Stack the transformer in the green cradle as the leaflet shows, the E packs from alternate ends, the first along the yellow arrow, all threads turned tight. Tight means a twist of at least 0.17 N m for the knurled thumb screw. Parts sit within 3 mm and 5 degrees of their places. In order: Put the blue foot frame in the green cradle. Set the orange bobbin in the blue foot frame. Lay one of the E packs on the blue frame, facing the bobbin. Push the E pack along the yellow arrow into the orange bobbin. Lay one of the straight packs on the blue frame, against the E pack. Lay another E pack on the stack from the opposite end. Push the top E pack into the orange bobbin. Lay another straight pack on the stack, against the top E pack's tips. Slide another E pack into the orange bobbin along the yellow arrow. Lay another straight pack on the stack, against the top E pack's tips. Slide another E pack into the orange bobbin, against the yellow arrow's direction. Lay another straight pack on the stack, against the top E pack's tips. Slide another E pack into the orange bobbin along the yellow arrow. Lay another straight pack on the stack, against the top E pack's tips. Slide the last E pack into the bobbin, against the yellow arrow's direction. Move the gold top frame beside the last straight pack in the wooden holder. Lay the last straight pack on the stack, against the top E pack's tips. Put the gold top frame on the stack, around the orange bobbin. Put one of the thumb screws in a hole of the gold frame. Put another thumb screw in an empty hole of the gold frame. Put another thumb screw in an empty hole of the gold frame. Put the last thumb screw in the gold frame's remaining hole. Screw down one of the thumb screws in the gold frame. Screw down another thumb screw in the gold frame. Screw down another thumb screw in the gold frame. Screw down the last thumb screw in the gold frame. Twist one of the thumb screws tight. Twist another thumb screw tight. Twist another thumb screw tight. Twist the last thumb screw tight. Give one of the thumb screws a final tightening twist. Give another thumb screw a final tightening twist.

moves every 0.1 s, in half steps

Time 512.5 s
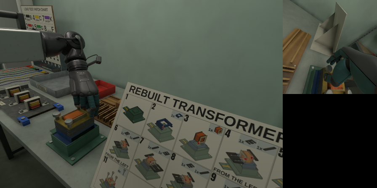C525 R461568358499600500559500420033t513524621i524571623m507574623r492530573l482530564e428517357

Rm499497500r499502505
Rt501501500m500497500l500501502
Rr500501502l500501505
Rm500499500l500501505
Rr500500501
hold
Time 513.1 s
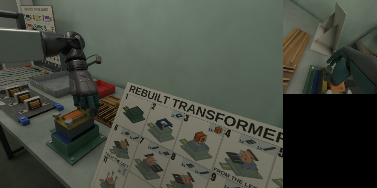C525 R461568358499600500559500420030t514525621i524570623m507570623r491532578l482532569e428517357

R500490500
R499478498500494500500
R484472493500472500500
R464470487500448500500
R444480478500428500500
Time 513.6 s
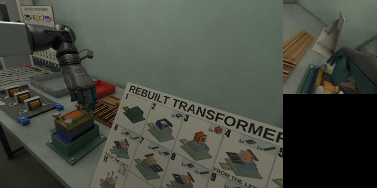C525 R457562356499600500575500434030t514525621i524570623m507570623r491532579l482532570e421512351

R429494473500416500500
R424502472500412500500
R429504473501414502500
R447516479503430501500
R466528486502450499500
